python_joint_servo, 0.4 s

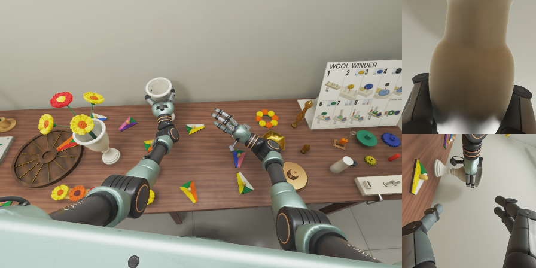R joints 19 -4 49 104 -63 -133, 601 0 141, 48 87 9, -28 6 96, 96, tips 0 -57 145, 12 55 146, -12 55 146. L joints 24 -5 41 29 43 -119, 724 258 172, 93 31 21, -31 95 -4, 45, tips 0 34 143, 12 -24 144, -12 -31 145. Torso joints 788. Base. Camera 124 8 757, 54 6 -84, 12 -99 0
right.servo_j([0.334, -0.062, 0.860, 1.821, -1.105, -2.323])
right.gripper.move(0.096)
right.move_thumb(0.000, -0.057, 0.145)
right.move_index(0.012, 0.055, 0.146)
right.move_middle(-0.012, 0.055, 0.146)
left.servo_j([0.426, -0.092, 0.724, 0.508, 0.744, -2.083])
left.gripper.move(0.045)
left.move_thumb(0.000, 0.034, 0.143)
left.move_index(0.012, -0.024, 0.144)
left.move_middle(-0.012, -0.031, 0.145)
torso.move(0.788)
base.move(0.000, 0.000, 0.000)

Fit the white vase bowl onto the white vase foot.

right.servo_j([0.334, -0.062, 0.861, 1.820, -1.105, -2.323])
right.move_index(0.012, 0.056, 0.146)
right.move_middle(-0.012, 0.056, 0.146)
left.servo_j([0.440, -0.098, 0.688, 0.463, 0.780, -2.111])
left.gripper.move(0.030)
left.move_thumb(0.000, 0.005, 0.135)
left.move_index(0.012, -0.009, 0.142)
left.move_middle(-0.012, -0.003, 0.137)
